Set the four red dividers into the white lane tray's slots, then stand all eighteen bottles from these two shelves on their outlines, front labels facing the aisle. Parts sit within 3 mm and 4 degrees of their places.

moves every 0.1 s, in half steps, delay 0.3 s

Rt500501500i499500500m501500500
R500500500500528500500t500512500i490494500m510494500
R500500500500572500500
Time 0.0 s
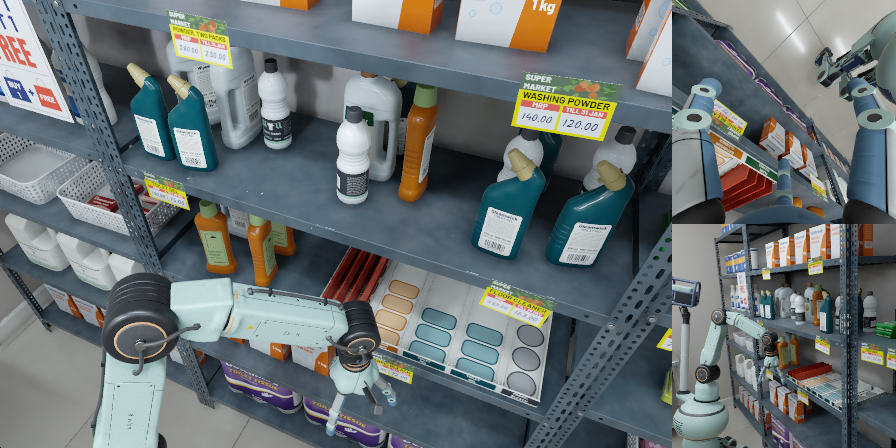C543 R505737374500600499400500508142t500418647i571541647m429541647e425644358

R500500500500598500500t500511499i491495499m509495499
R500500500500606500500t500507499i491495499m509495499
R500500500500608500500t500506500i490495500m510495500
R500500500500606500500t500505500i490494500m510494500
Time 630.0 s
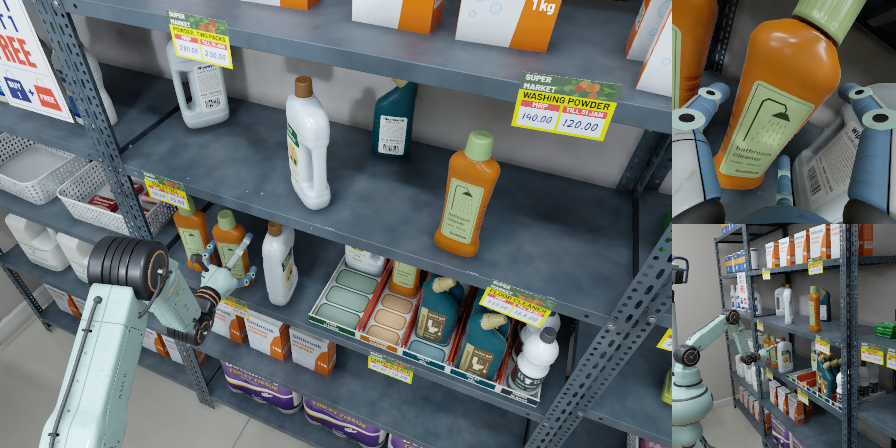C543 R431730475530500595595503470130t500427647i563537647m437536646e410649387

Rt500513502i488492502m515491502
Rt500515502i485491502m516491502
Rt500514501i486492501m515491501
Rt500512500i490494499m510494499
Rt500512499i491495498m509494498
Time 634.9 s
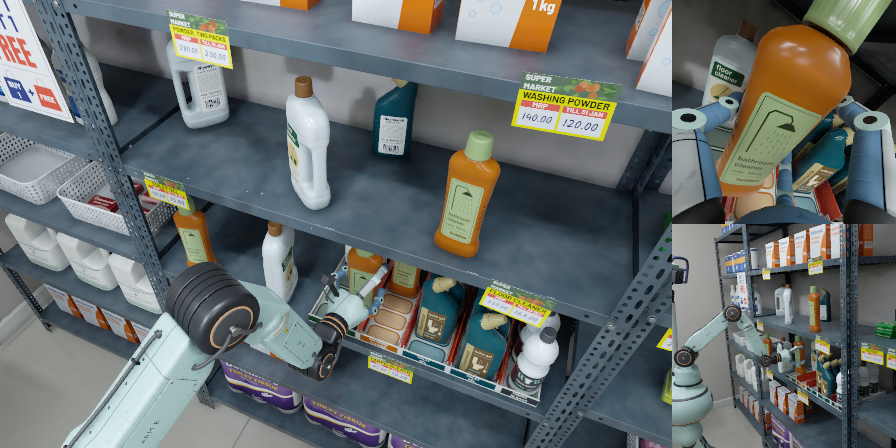C543 R518712437552500586586501448090t500445646i543530647m455528647e453637357

R537532528
R529534545500502502500
R524532553
R519526548
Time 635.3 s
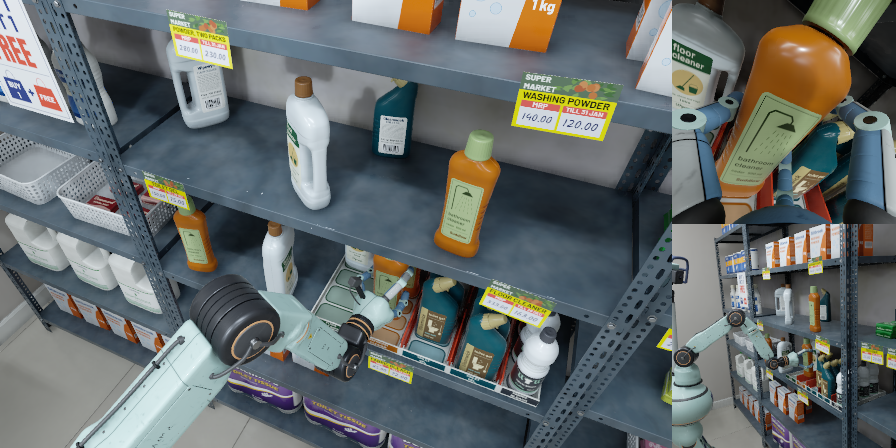C543 R532716438554499584584501446090t500445646i543530647m455528647e460645358

R512520538
R504510521
hold
R498498500
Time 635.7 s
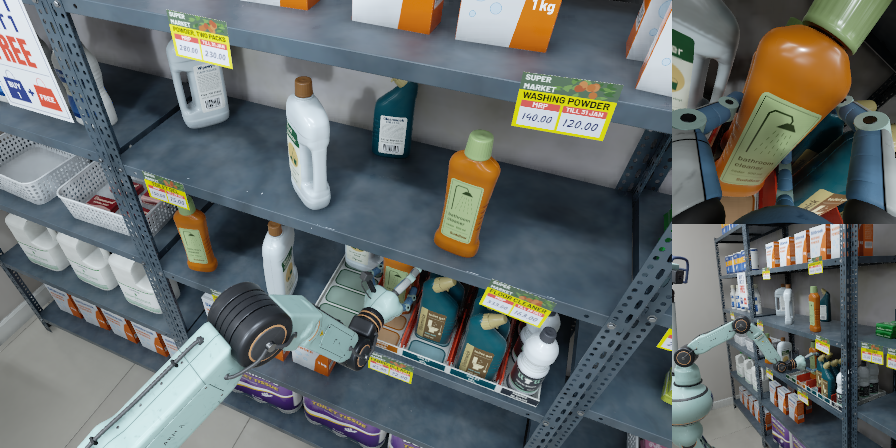C543 R538724448555500583583501445090t500445646i543530647m455528647e463655363

hold
hold
hold
hold
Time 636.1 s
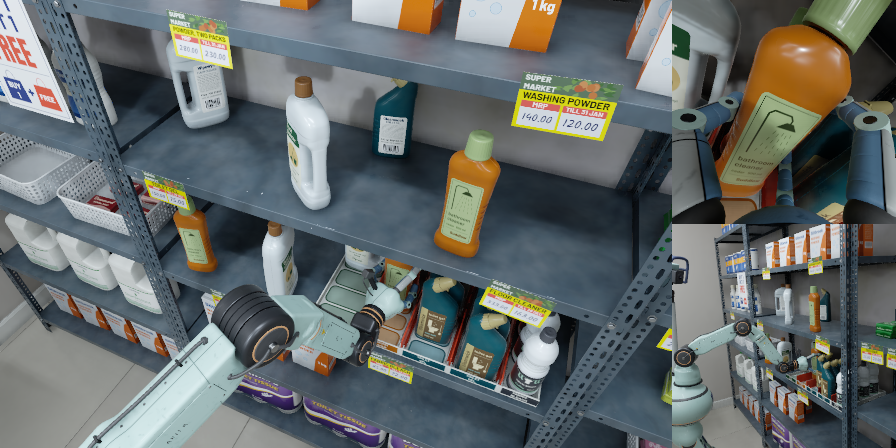C543 R539725451555500583583501445090t500445646i543530647m455528647e463658365

hold
hold
hold
hold
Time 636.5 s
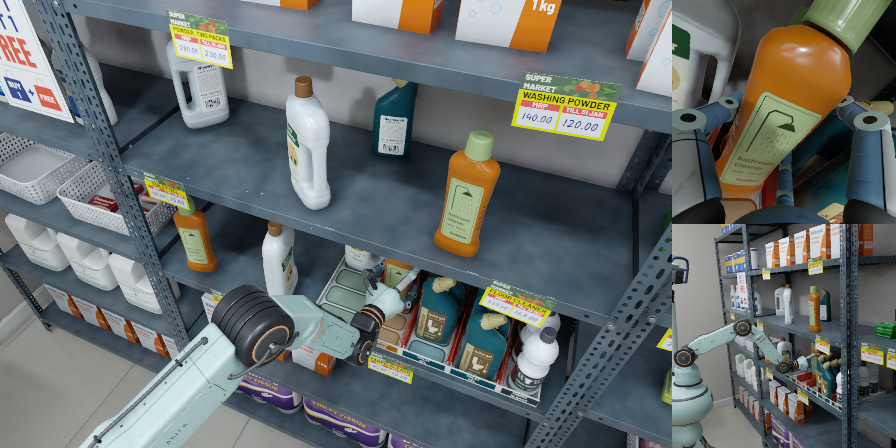C543 R539725451555500583583501445090t500445646i543530647m455528647e463658365

R503502506500500498500
R506508515500500496500
R507514513
R503514506
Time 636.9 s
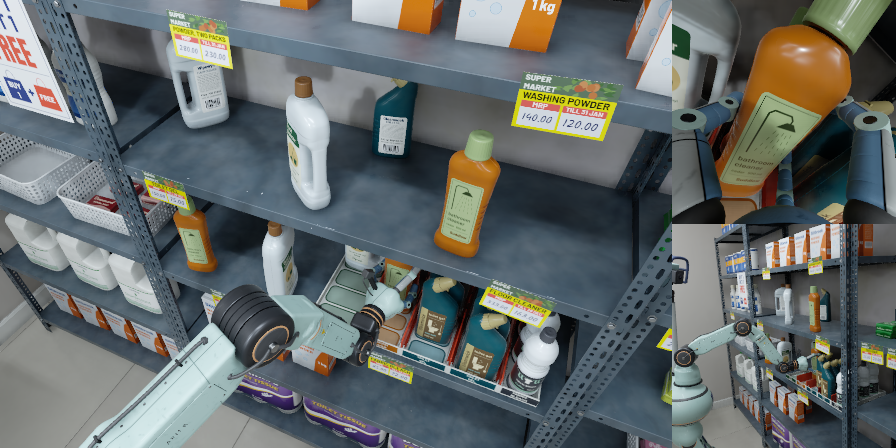C543 R539725451555500583583501445090t500445646i543530647m455528647e463658365

R500506502
hold
hold
hold
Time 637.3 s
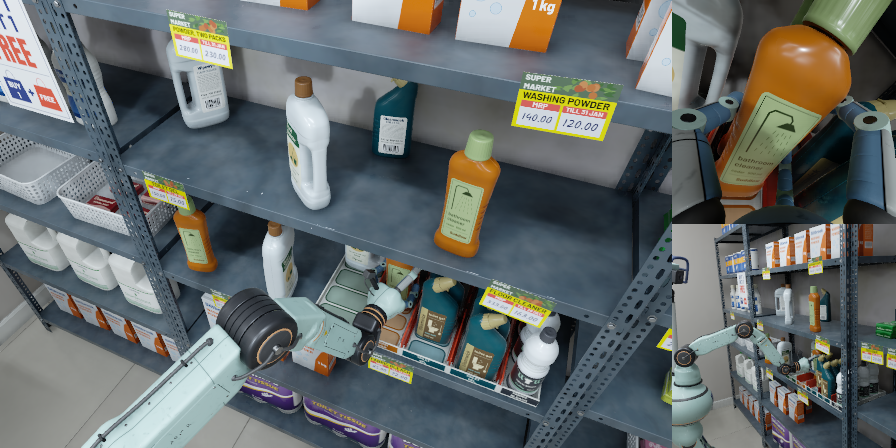C543 R541728454555499583583499445090t500445646i543530647m455528647e464662366

hold
hold
hold
Rt500486500i513508500m488507500
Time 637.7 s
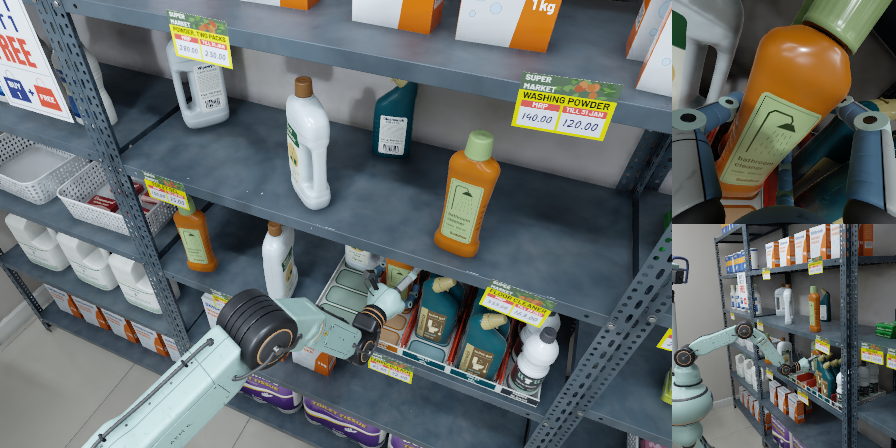C543 R540729454555499583583499445090t500445646i543530647m455528647e464663366

Rt500482498i519511497m483510498
Rt500478496i520512496m480512496
R498504498t500483497i520511494m483510496
Rt500494501i510504499m493503500
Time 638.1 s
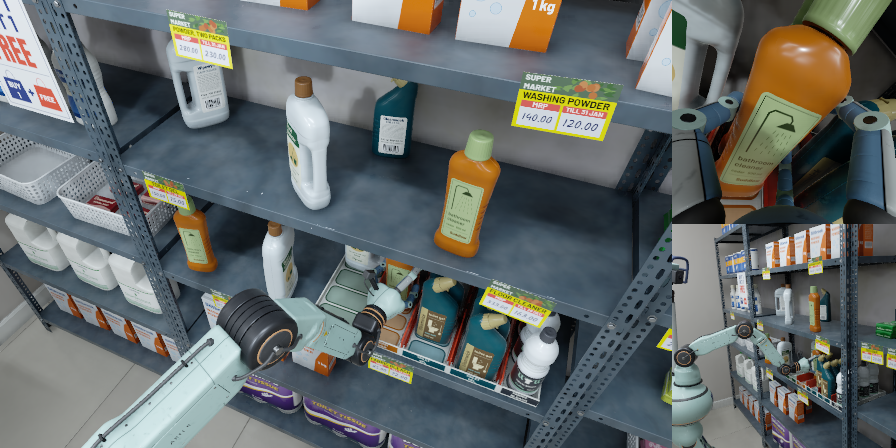C543 R540729454555499583583499445092t500444646i543530647m454528647e464663366

Rt500503503i502498502m500499502
Rt500507503i497494503m504496502
Rt500506501i496494502
Rt500503501m502498501
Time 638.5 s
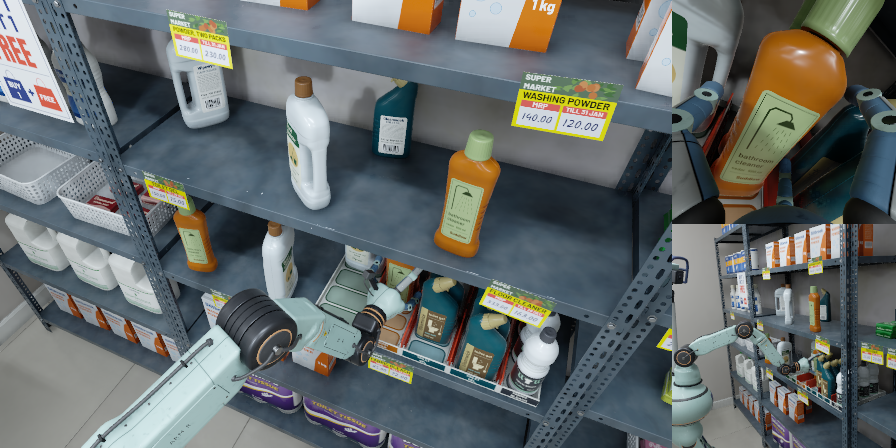C543 R540728454555499583583500445142t500421644i567543643m433541644e464662366

hold
hold
hold
hold
